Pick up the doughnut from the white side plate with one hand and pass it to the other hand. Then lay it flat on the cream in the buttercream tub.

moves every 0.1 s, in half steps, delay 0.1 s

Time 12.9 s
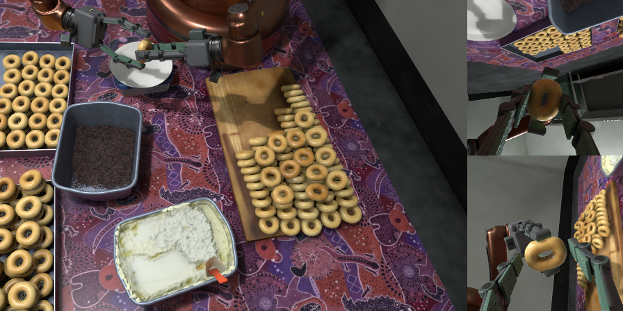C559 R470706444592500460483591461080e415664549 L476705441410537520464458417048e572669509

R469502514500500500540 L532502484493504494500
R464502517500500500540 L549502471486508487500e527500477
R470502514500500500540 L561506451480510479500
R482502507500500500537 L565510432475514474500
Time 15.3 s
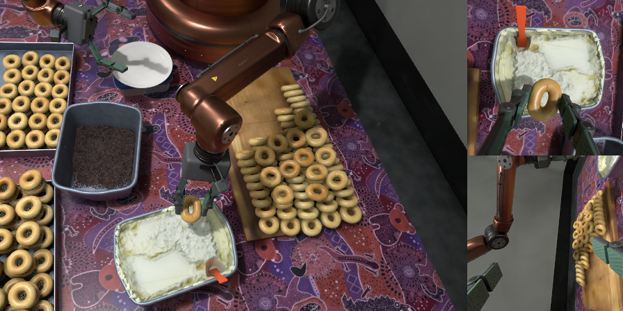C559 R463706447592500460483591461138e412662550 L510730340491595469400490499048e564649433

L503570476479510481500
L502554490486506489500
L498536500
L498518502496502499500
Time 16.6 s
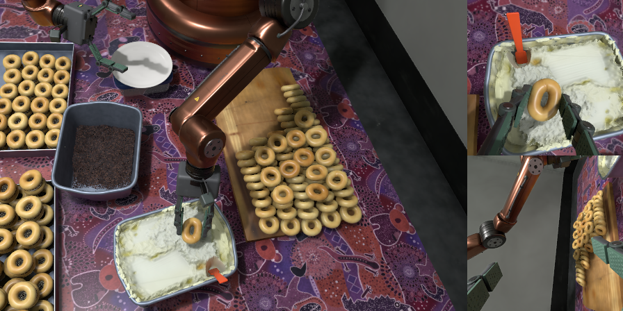C559 R463706447592500460483591461138e412662550 L511745336497591459400500506048e552649433

L500532502
L500520500
hold
L500506500
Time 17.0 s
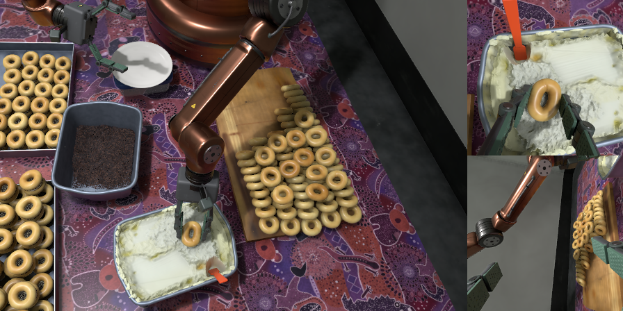C559 R463706447592500460483591461138e412663550 L511751336497591460400500506048e547648433

hold
hold
hold
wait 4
L500500500500500500524
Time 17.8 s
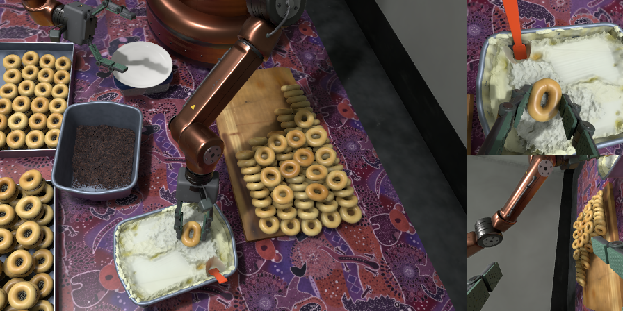C559 R463706447592500460483591461138e412663550 L511751336497591459400500506048e547648433

hold
hold
hold
hold
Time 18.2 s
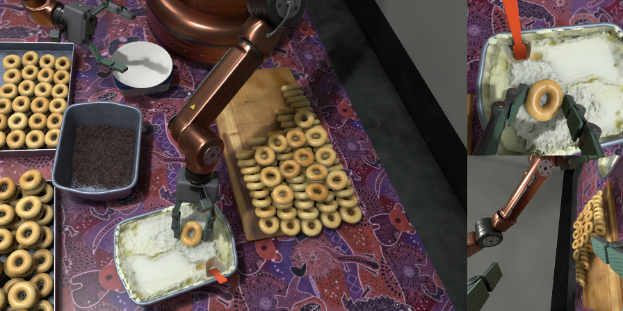C559 R463706447592500460483591461138e412663550 L511751336497591459400500506070e547648433

hold
hold
L500498500
L500492500
L500476500
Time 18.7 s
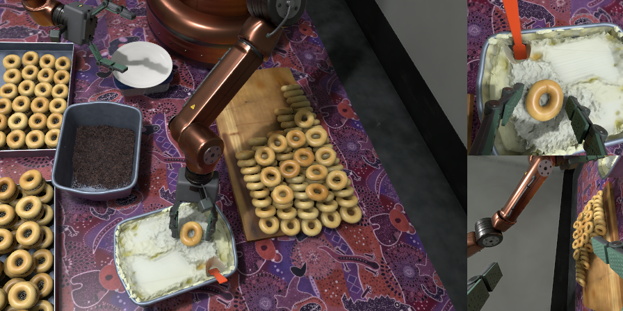C559 R463706447592500460483591461138e412663550 L511750336497591459400500506072e548648433

L500456502500500500540
L500430510500500500540
L501410523500500500540e581516515
L504408529500500500540
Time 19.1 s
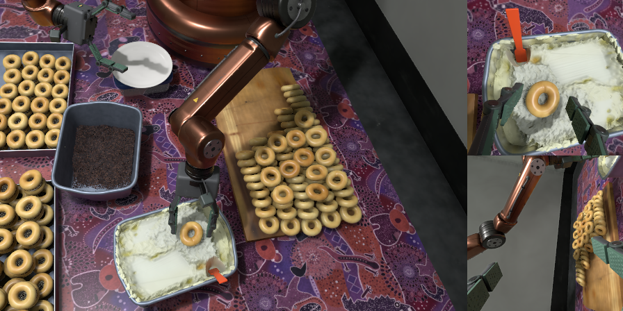C559 R463706447592500460483591461138e412662550 L510741337497591459400500506081e559651435

L504418531500500500540
L501442525502500500540
L500464518502500498536
L500482508
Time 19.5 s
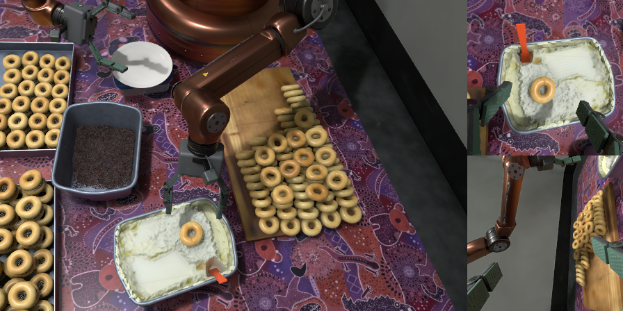C559 R463706447592500460483591461138e412662550 L511726343497591459400499506115e568652438

hold
hold
hold
hold
